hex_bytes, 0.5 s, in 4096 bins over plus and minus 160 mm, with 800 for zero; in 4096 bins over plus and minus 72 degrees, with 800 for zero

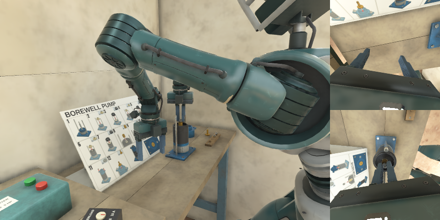R 64 240 884, 0 100 2, 97 0 -23, 12. L -57 310 675, 0 100 1, 81 0 58, 82. Base. Camera 410, -1 22 98, 100 3 0

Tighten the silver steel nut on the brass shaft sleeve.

8008008007FF800E6AFFF800800800800800800422800800800
